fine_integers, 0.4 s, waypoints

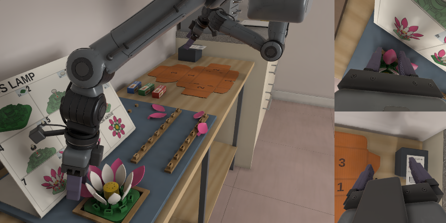R 494 -309 133, 60 -11 -79, 27 -90 33, 94. L 266 776 59, 18 11 -98, 45 -89 -1, 43. Base. Camera -158 1121 512, 43 -78 -46, -88 -48 0
49370,-30913,13284,27108,5390,8807,9400,26578,77611,5932,-29786,-7136,-3165,4297,0,0,0

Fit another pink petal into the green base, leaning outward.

49371,-30917,13286,27108,5390,8807,9400,27085,77510,8365,-29822,-7020,-3168,4297,-7,4,2
